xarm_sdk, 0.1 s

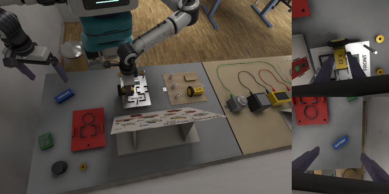R 340 -330 182, 0 0 -100, -39 -92 0, 128. L 434 -6 67, 0 0 -100, -98 19 0, 41. Base. Camera 813 -123 736, -40 25 -88, 37 93 10
right.set_servo_cartesian([340.0, -329.9, 182.2, -179.7, -0.1, -23.2])
right.set_gripper_position(850)
left.set_servo_cartesian([433.9, -5.6, 67.0, -180.0, -0.2, -101.2])
left.set_gripper_position(275)
base.move(0.0, 0.0, 0.0)

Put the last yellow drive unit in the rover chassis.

right.set_servo_cartesian([340.2, -329.8, 182.3, -179.7, -0.1, -23.2])
left.set_servo_cartesian([433.9, -5.5, 75.6, -179.9, -0.2, -101.2])
